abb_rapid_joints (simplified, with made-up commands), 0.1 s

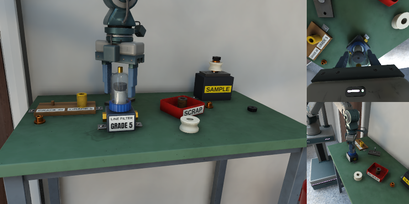R joints -45 43 -27 75 19 67 137, 591 293 101, 0 -1 -100, 86 -52 0, 58. Torso joints 472. Camera 605 -289 266, 12 94 -32, 99 -11 5
MoveAbsJ [-44.9,42.8,-27.2,74.8,19.4,67.1,137.5], v10, fine, tool0;
g_MoveTo 58.3;
Set_torso [472.1];

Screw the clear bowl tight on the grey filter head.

MoveAbsJ [-41.6,41.6,-21.0,75.0,14.7,66.1,113.5], v300, fine, tool0;
